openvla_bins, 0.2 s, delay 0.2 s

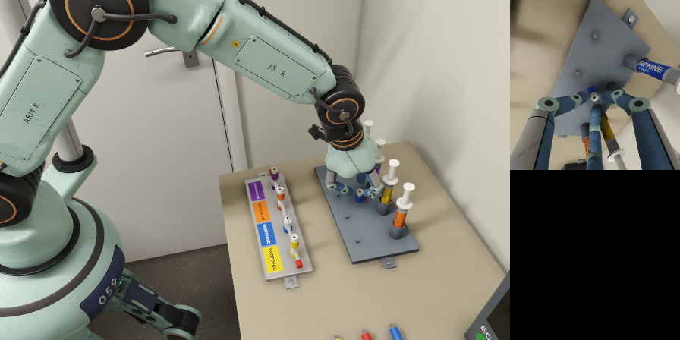R 211 33 784, 34 59 73, 92 -35 -14, 24, tips 0 -20 146, 18 10 147, -18 10 146. Base. Camera 650, -9 -71 -70

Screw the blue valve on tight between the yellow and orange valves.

129 131 131 128 128 128 22 128 130 128 126 127 128 129 127 128 128 128 128
